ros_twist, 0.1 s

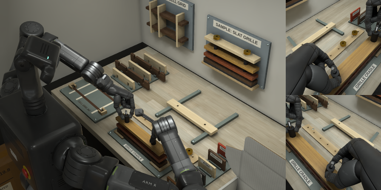R 384 -82 966, -17 39 -91, 90 43 1, 7, tips 16 31 124, 16 59 126, 7 45 62, -10 43 56, -22 42 51. L 381 90 965, -17 -38 -91, -91 41 0, 6, tips 15 -31 124, 16 -59 125, 7 -45 63, -10 -42 56, -22 -42 51. Base. Camera -300 -1000 2040, 46 65 -61, 79 -61 -6

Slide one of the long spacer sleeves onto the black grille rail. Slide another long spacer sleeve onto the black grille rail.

right_twist: {linear: {x: 0.000, y: 0.000, z: 0.000}, angular: {x: 0.00, y: 0.00, z: 0.00}}
right_gripper: {position: 0.007}
right_thumb: {thumb_x: 0.000, thumb_y: 0.000, thumb_z: 0.000}
right_index: {index_x: -0.001, index_y: 0.021, index_z: 0.000}
right_middle: {middle_x: 0.000, middle_y: 0.000, middle_z: 0.000}
right_ring: {ring_x: 0.000, ring_y: 0.000, ring_z: 0.000}
right_little: {little_x: 0.000, little_y: 0.000, little_z: 0.000}
left_twist: {linear: {x: 0.000, y: 0.000, z: 0.000}, angular: {x: 0.00, y: 0.00, z: 0.00}}
left_gripper: {position: 0.006}
left_thumb: {thumb_x: 0.000, thumb_y: 0.022, thumb_z: 0.000}
left_index: {index_x: 0.000, index_y: -0.022, index_z: 0.001}
left_middle: {middle_x: 0.000, middle_y: 0.000, middle_z: 0.000}
left_ring: {ring_x: 0.000, ring_y: 0.000, ring_z: 0.000}
left_little: {little_x: 0.000, little_y: 0.000, little_z: 0.000}
cmd_vel: {linear: {x: 0.000, y: 0.000}, angular: {z: 0.00}}
